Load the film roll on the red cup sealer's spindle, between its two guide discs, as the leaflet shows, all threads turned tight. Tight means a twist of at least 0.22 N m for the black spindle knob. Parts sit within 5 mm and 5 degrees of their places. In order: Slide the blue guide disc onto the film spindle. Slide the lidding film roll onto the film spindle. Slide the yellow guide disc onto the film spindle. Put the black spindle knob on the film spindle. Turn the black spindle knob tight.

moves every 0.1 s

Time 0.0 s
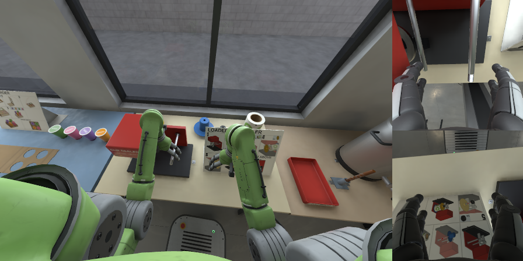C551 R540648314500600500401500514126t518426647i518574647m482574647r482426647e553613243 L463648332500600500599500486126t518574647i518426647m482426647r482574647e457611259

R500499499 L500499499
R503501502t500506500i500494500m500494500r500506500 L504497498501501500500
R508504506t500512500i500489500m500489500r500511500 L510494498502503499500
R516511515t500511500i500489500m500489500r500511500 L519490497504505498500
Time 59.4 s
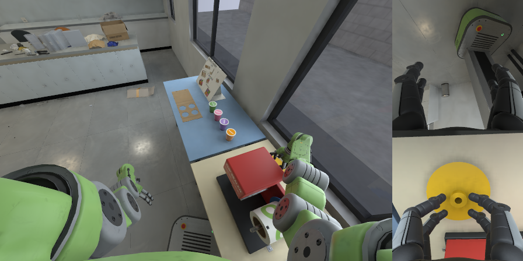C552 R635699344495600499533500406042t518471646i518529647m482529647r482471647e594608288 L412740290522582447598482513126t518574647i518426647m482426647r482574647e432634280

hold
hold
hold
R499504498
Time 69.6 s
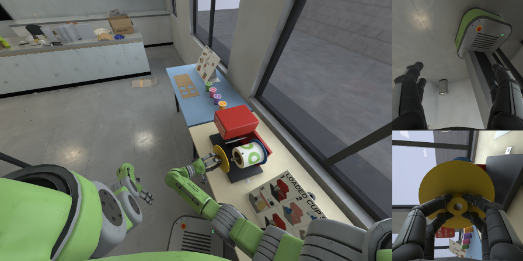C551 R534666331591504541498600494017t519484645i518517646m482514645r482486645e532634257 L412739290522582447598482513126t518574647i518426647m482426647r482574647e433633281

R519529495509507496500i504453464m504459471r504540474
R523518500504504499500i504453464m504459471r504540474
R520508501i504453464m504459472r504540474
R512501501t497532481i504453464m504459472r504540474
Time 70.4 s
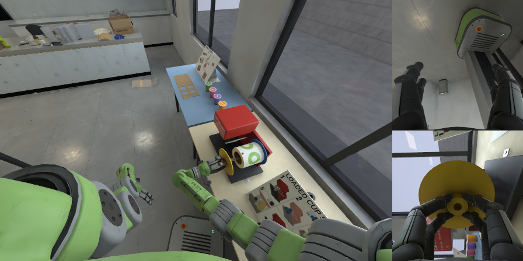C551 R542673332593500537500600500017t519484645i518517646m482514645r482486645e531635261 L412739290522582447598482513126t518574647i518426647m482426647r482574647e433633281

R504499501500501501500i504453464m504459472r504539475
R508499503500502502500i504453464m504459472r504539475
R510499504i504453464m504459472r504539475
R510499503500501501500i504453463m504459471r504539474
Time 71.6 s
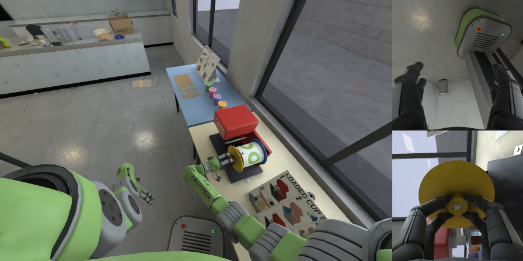C551 R557673337594503534498600499017t519484645i518517646m482514645r482486645e538637260 L412739290522582447598482513126t518574647i518426647m482426647r482574647e433633281

R513499504i504453463m505459472r505539475
R511499504i504452463m505459472r505539475
R508499503i504453463m505459472r505539475
Ri504453463m505459472r505539475
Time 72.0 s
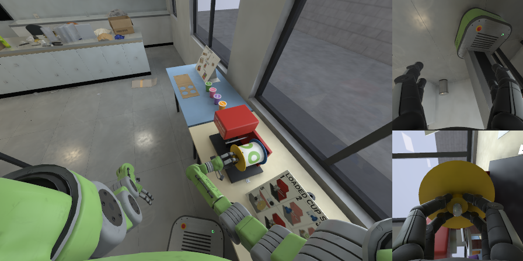C551 R560673338594503534497600499017t519484645i518517646m482514645r482486645e540638259 L412739291522582447598482513126t518574647i518426647m482426647r482574647e433633281

Ri504453463m505459472r505539475
Ri504453463m505459472r505539475
R501500499i504453463m505459472r505539475
Ri504453463m505459472r505539475
Ri504453463m505459472r505539475
Ri504453463m505459472r505539475
Ri504453463m505459472r505539475
Ri504453463m505459472r505539475
Ri504453463m505459472r505539475
Ri504453463m505459472r505539475
Ri504453463m505459472r505539475
Rt498522489i503465479m503471484r503527486
Rt500505498i501491497m501492498r501507498
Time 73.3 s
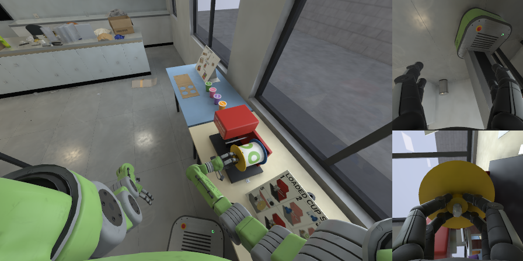C551 R560673338594503534497600499018t519483645i518517646m482514645r482486645e540638259 L412739290522582447598482513126t518574647i518426647m482426647r482574647e433633281

Rt500499500i500501500m500501500r500499500
Rt500499500i500501500m500501500r500499500
Rt499499500i500501500m500501500r500499500
Rt499498500i500501500m500501500r500498500
Rt500497500i500503500m500502500r500497500
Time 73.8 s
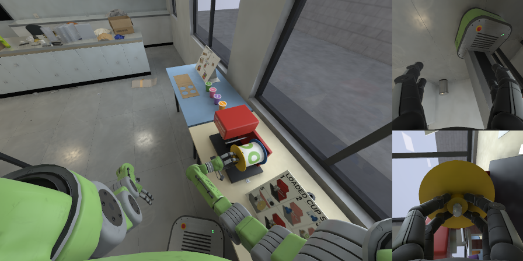C551 R560673338594502535498600499024t519480645i518520646m482517646r482483645e540638259 L412739290522582447598482513126t518574647i518426647m482426647r482574647e433633281

hold
Rm500502499
hold
R499499498t500497500i500504500m500506500r500495500
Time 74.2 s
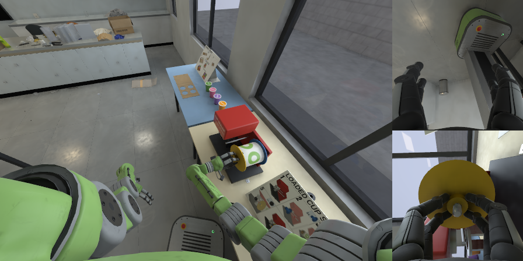C551 R560673338594502534498600499029t519478645i518523646m482519645r482481645e540638259 L412739290522582447598482513126t518574647i518426647m482426647r482574647e433633281

R493499497t499491501i500509500m500512501r500488501
R486498495t499491501i500509500m500512501r500488501
R476496492t499493501i500507500m500509501r500491501
R469489492499500501500
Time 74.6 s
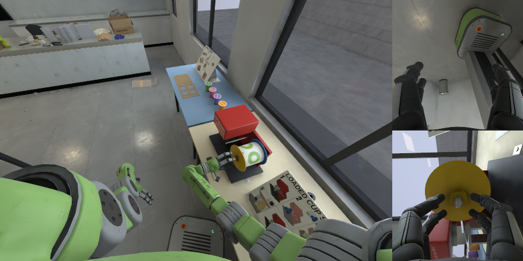C551 R552672336594502535498600499048t518468647i518532646m482531646r482469646e538637259 L412739290522582447598482513126t518574647i518426647m482426647r482574647e433633281

R468471497498500505500
R475457503497501511500
R491453506495501516500
R506457507493501519500
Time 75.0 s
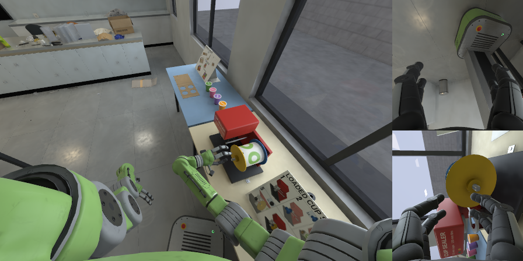C551 R545656337592521534480598493049t518468647i518533646m482532646r482468647e537634258 L412739290522582447598482513126t518574647i518426647m482426647r482574647e433633281

R516462507493501520500
R520466507493501521500
R524469506493500521500
R526472504493500521500
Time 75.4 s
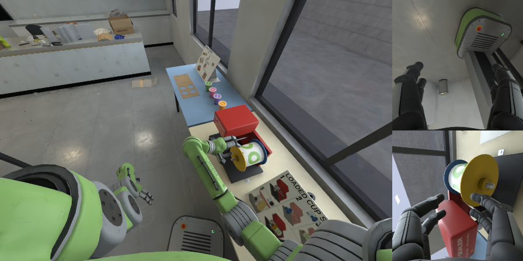C551 R553643341580552529451586483049t518468647i518533646m482533646r482468647e541630258 L412739290522582447598482513126t518574647i518426647m482426647r482574647e433633281

R529475502493501520500
R532477501493501521500
R534481500493501521500
R536483499493501521500
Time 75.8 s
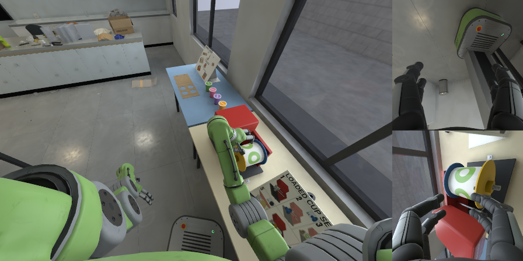C551 R564636341564574523430568476049t518467647i518533646m482533646r482468647e546625262 L412739290522582447598482513126t518574647i518426647m482426647r482574647e433633281

R537486497493501520500e519475509
R537488496493500521500e521469506 Le500501500
R537490495493500521500e522468506 Le502504498
R538493493493500521500e523469507 Le502505498
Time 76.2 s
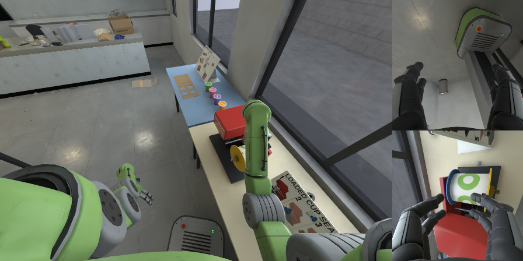C551 R580632340535593512412537470049t518467647i518533646m482533646r482468647e555614265 L412740290522582447598482513126t518574647i518426647m482426647r482574647e433634280

R539494492493501521500
R541497491493501520500
R547500488494500519500
R554504484495500516500
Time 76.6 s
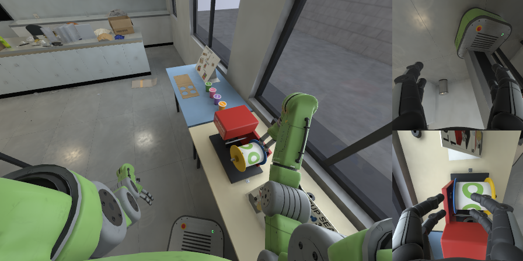C552 R597632336506600502405507468049t518467647i518533646m482533646r482468647e566601268 L412740290522582447598482513126t518574647i518426647m482426647r482574647e433634280

R558508480497500510500
R559513478499500504500
R557517476
R556520474e522508496 Le500501501
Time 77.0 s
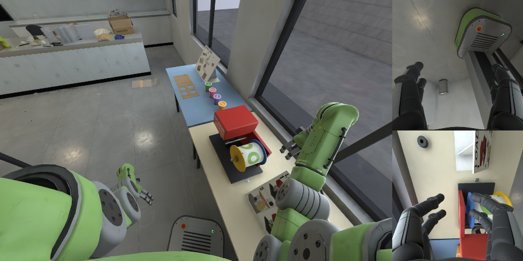C551 R621637327499600500405499468049t518467647i518533646m482533646r482468647e577600269 L412740290522582447598482513126t518574647i518426647m482426647r482574647e433635280

R554524473e520507494
R552527473
R549531473
R548534472
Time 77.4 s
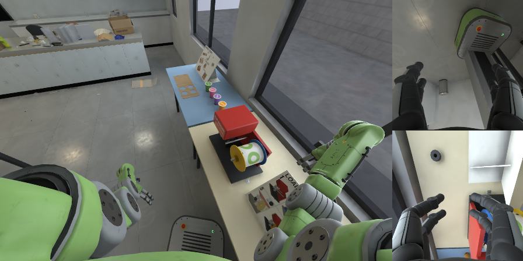C551 R642649316499600500405499468049t518467647i518533646m482533646r482468647e586604266 L412739290522582447598482513126t518574647i518426647m482426647r482574647e433635280

R545537472
R542539473
R539543473
R536546474
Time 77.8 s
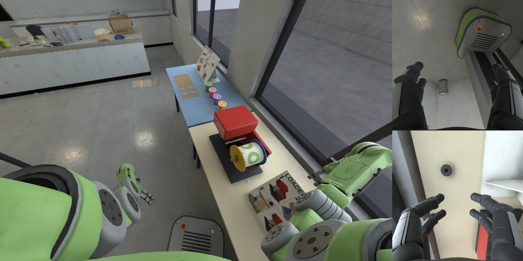C551 R660666305499600500405499468050t518467647i518533646m482533646r482468647e595610264 L412739290522582447598482513126t518574647i518426647m482426647r482574647e433635280

R533550475
R528552478
R522554482
R515553487
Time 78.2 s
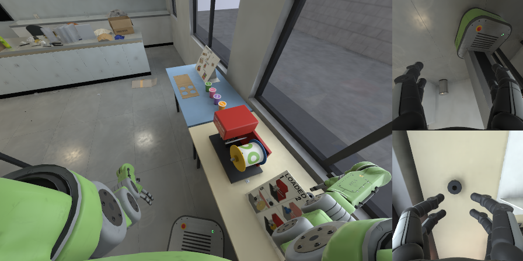C551 R671688297498600500405499468050t518467647i518533646m482533646r482467647e603615262 L412739290522582447598482513126t518574647i518426647m482426647r482574647e432635280

R508547492
R503537496
R500526499
R499515501
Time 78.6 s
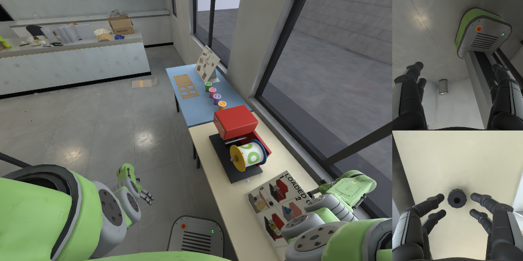C551 R673702295499600500405499468050t518467647i518533646m482533646r482467647e607616262 L412739290522582447598482513126t518574647i518426647m482426647r482574647e432635280

hold
R499501500
hold
hold
R499503499
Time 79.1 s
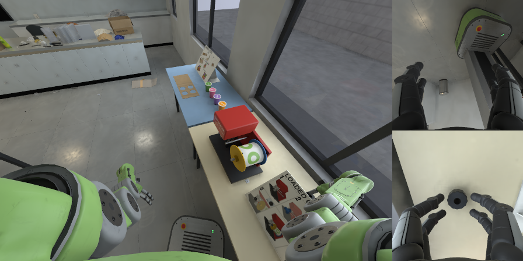C551 R673703295500600500405500468050t518467647i518533646m482533646r482467647e607617262 L412739290522582447598482513126t518574647i518426647m482426647r482574647e433635280

R499507499
R500510500e502501501 Le497496503
R500510500
R499510500499500500500
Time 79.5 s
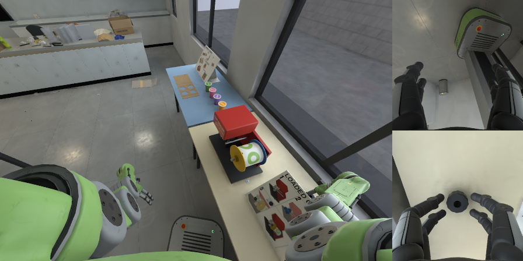C551 R673707295500600500405500468050t518467647i518533646m482533646r482467647e608617263 L412740290522582447598482513126t518574647i518426647m482426647r482574647e432634281

R499508499t500503500i500497500m500497500r500503500
R499506499t500504499i500495499m500495499r500505499
R500504499t500510498i500486497m500486497r500514497
R499503499t500502500i500498500m500498500r500503500
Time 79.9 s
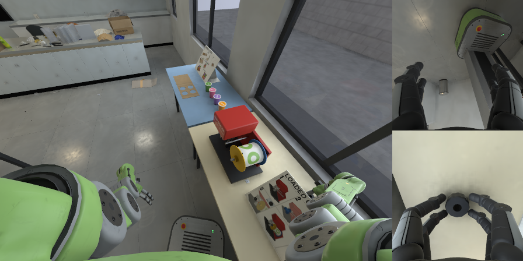C551 R673710295500600499405499468038t518473646i518527645m482527645r482474646e610616264 L412740290522582447598482513126t518574647i518426647m482426647r482574647e432634281

Rt500497501i500503501m500503501r500497501
Ri500506502m500507502r500494502
R499499499t500502500i500499501m500499501r500501501
Rt500505500i500496500m500495500r500505500
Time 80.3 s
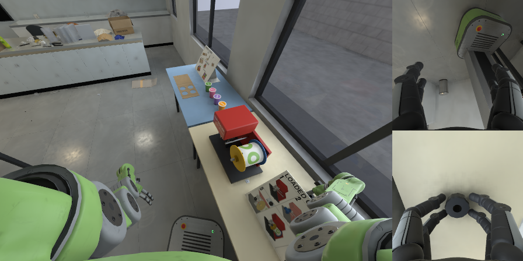C551 R673711295500600499405500468042t518471647i518529647m482529647r482471647e610616264 L412740290522582447598482513126t518574647i518426647m482426647r482574647e432634281

Rt500505500i500495500
Rt500505500i500495500m500495500r500506500
Rt500505500i500495500m500495500r500506500
Rt500501499i500498499m500498499r500502499
Rt500514495i500479492m500479492r500521492
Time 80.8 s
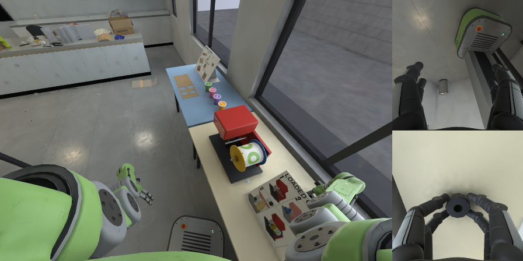C551 R673711295500600499405500468033t518476647i518525647m482524647r482477647e610616264 L412740290522582447598482513126t518574647i518426647m482426647r482574647e432634281

Rt500527487i500461480m500462480r500538479
Rt500535481i500452470m500453470r500548469
Ri500454471r500546470
Rm500455472r500545471
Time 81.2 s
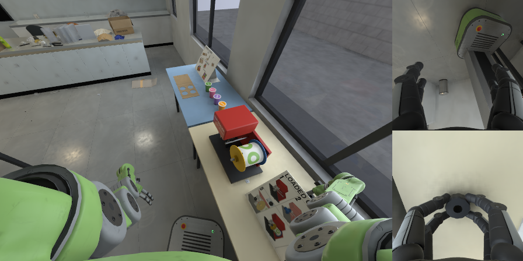C551 R673711295500600499405500468026t519480645i518522645m482520645r482480645e610616264 L412740290522582447598482513126t518574647i518426647m482426647r482574647e432634281

Rt499532483
hold
R499498499
R499492499500502500500
R499483499500504500500
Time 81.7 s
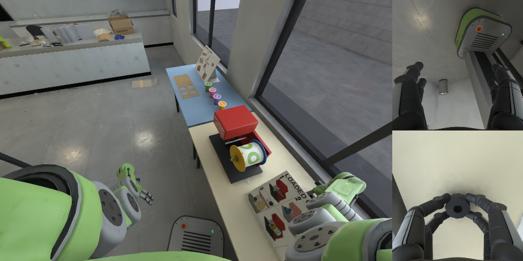C551 R673709295500600499405500470026t519480645i518522645m482520645r482480645e609616264 L411740290522582447598482513126t518574647i518426647m482426647r482574647e432634281

R498470501500506499500
R494459504500507500500
R487449509
R481443514500500500500
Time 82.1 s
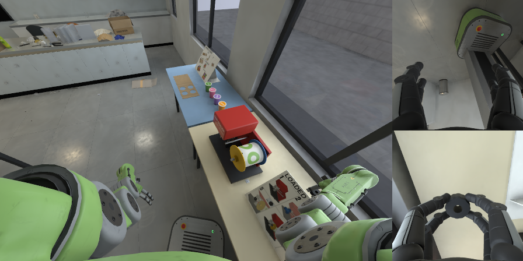C551 R670691298501600500403500477026t519480645i518522645m482520645r482480645e603619262 L412740290522582447598482513126t518574647i518426647m482426647r482574647e432634281

R474443518500494500500
R470444522500488501500
R466448524500481501500
R464451525499476501500
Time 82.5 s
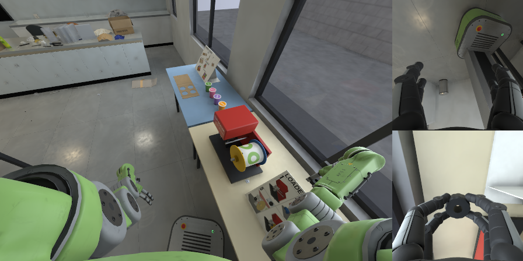C551 R657669307501600500409501458026t519480645i518522645m482520645r482480645e594616263 L412740290522582447598482513126t518574647i518426647m482426647r482574647e432634281

R460454526499473501500
R458456527499471501500
R455459527500468500500
R454462526500465499500
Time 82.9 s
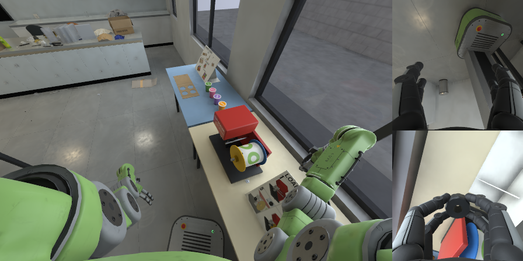C551 R639651318502600500435502424026t519480645i518522645m482520645r482480645e586609266 L412740290522582447598482513126t518574647i518426647m482426647r482574647e432634281

R455467524500462495500
R457472522500460491500e470485497 Le500501501
R460477519499461488500e471495494
R464481516499463486500e475508495
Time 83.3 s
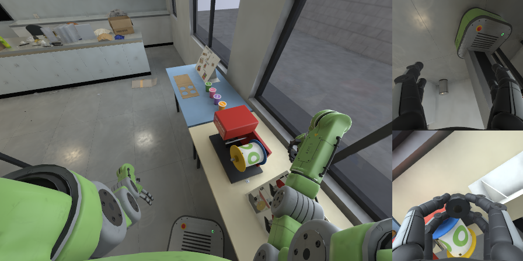C551 R623640327516599504486506401026t519480645i518522645m482520645r482480645e574604265 L412740290522582447598482513126t518574647i518426647m482426647r482574647e433634280

R467485514498465486500e478513495 Le499499502
R468487513496466485500e479513495
R469488512494467484500e479510494
R468489511493467483500i501454471m501455472r501545471e480510494
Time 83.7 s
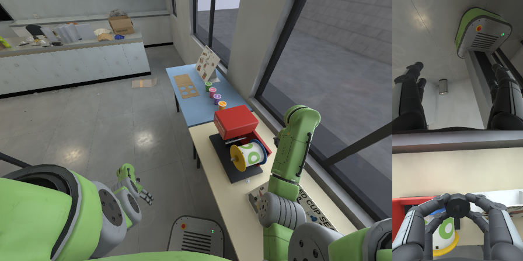C551 R611635333533594510530500405026t519480645i518522645m482520645r482480645e565609262 L412739290522582447598482513126t518574647i518426647m482426647r482574647e433634280

R466489511492468482500i501454471m501455472r501545471 Le498498502
R465492511490469482500i501454471m501455472r501545471e482508494
R465493511488471481500i501454471m501455472r501545471e484508496
R465496510487472481500i501454471m501455472r501545471e485505495
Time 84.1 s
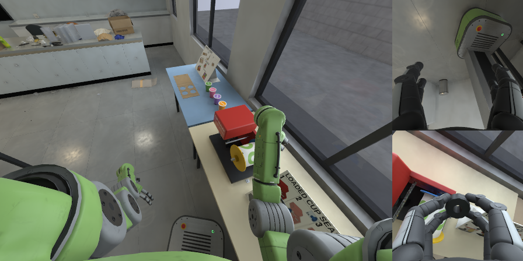C551 R595630339554583517568470433025t519480645i518521645m482520645r482480645e558612259 L412739290522582447598482513126t518574647i518426647m482426647r482574647e433634280

R464497509485472480500i502454471m502455472r502545471
R464499508484473480500t498532483i502454471m502456472r502545471
R464502507483474480500i502454471m502456472r502545471e487505498
R465504505482476479500i502454471m502455472r502545471e488505500 Le499499502
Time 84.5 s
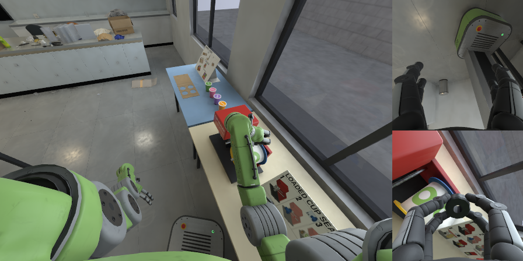C551 R580630342569569522572437472026t519480645i518521645m482520645r482480645e552613257 L412739290522582447598482513126t518574647i518426647m482426647r482574647e433634280

R465506504480477478500i502454471m502455472r502545471
R464509503479478478500i502454471m502455472r502545471
R465513501478480478500i502454471m502455472r502545471
R466515500478482478500i502454471m502455472r502545471
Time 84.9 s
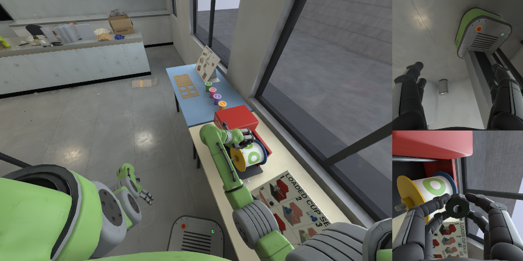C551 R566634344581551527549414516026t519480645i518521645m482520645r482480645e546613257 L412739290522582447598482513126t518574647i518426647m482426647r482574647e433634280

R466519498478484477500i502454471m502455472r502545471
R467523496478486476500i502454471m502455472r502545471
R468527493478489476500i502454471m502455472r502545471
R470531491480491476500i502454471m502455472r502545471
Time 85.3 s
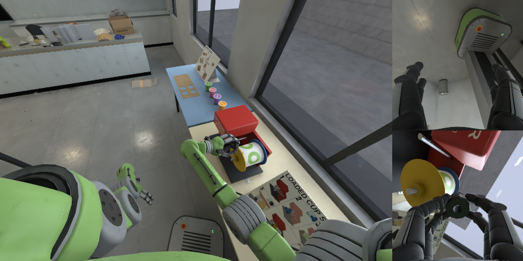C551 R552644342591530530512414550026t519480645i518521645m482520645r482480645e539614260 L412739290522582447598482513126t518574647i518426647m482426647r482574647e433634280

R472537488481493475500i502454471m502455472r502545471
R475543485482495476500i502454471m502455472r502545471
R481549481485497479500i502454471m502455472r502545471e474517514
R488552480488498483500i502454471m502455472r502545471e477523512 Le499498502
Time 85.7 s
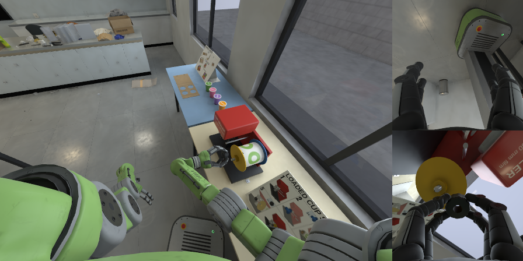C551 R542661336595505531481430569026t519480645i518521645m482520645r482480645e529617266 L412739290522582447598482513126t518574647i518426647m482426647r482574647e434633280

R502544484489499489500i502454471m502455472r502545471e489523506
R513530491489500494500i502454471m502455472r502545471
R518518496491500497500i502454471m502455472r502545471
R515506500i502454471m502455472r502545471e509507497 Le499498501
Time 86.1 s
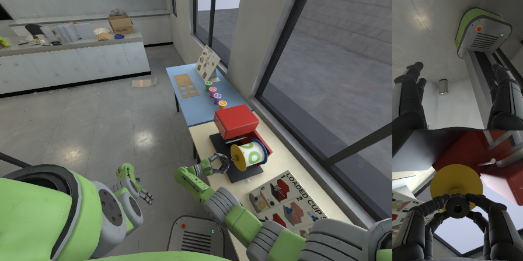C551 R546672333595500532474442577026t519480645i518521645m482520645r482480645e527624268 L412738290522582447598482513126t518574647i518426647m482426647r482574647e434633280

R508500501i502454471m502455472r502545471
R503499500i502454471m502455472r502545471
Ri502454471m502455472r502545471
R501499499500500500500i502454471m502455472r502545471
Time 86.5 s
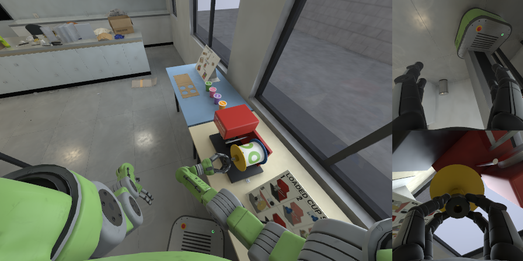C551 R547672334595500532474442577026t519480645i518521645m482520645r482480645e528625267 L412738290522582447598482513126t518574647i518426647m482426647r482574647e433633280

Ri502454471m502455472r502545471
R506499499i502454471m502455472r502545471
R510499500i502454471m502455472r502545471
R511499501i502454471m502455472r502545471
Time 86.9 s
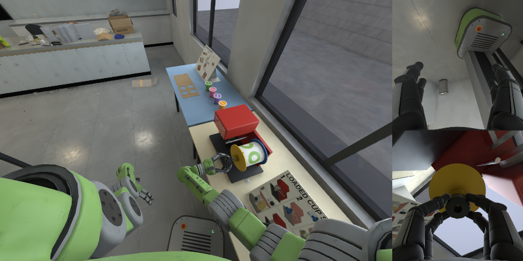C551 R549672334595500532474442577026t519480645i518521645m482520645r482480645e530625267 L412738290522582447598482513126t518574647i518426647m482426647r482574647e433633280

R509499502i502454471m502455472r502545471
R508500501i502454471m502455472r502545471
R508500501i502454471m502455472r502545471
R508499502i502454471m503455472r503545471
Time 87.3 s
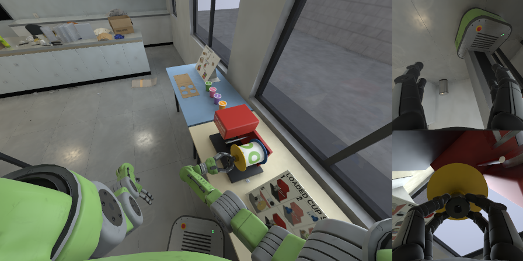C551 R553672335595500532474442577026t519480645i518521645m482520645r482480645e532626266 L412738290522582447598482513126t518574647i518426647m482426647r482574647e433633280

R507499501i503454471m503455472r503545471
Ri503454471m503456472r503545471
Ri503455472m503456472r503545471
R503499501i503455471m503456472r503545471
Ri503455471m503456472r503545471
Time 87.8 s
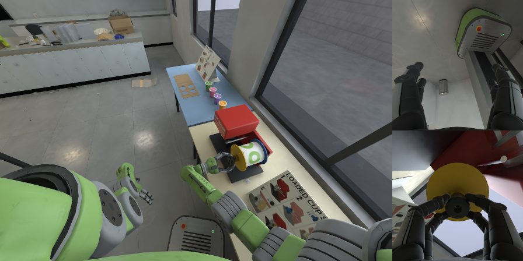C551 R554672335595500532474442577025t519480645i518521645m482520645r482480645e533626266 L412738290522582447598482513126t518574647i518426647m482426647r482574647e433633281

R503499501503500500500i503455472m503456472r503545471
R503499501515500504500i503455472m503456472r503545471
R503499501529500509500i503455472m503456472r503545471
R503499501543500514500i503455472m503456472r503545471
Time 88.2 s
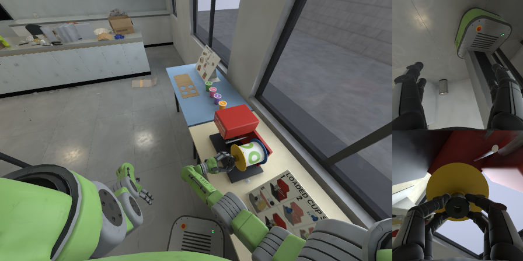C551 R554672335595500532480421558025t519480645i518521645m482520645r482480645e533627266 L412738291522582447598482513126t518574647i518426647m482426647r482574647e433633281

R503499501553500518500i503455472m503456472r503545471
R503499501559500519500i503455472m503456472r503545471
R503499501560500519500i503455472m503456472r503545471
R503499501559500519500t498532483i503455472m503456472r503545471
